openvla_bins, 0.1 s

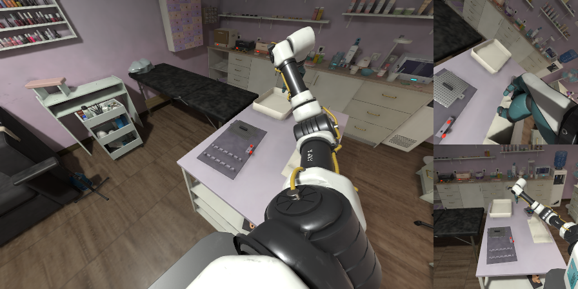R 328 -271 690, 0 70 71, 57 -59 58, 16, tips 15 25 125, 15 68 125, 6 43 74, -10 40 66, -22 39 60. Base. Head -40 45. Camera 712, 0 -70 -71

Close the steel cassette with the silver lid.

128 128 128 128 128 128 43 128 128 128 128 128 128 128 128 128 128 128 128 128 128 128 146 132 127 128 128
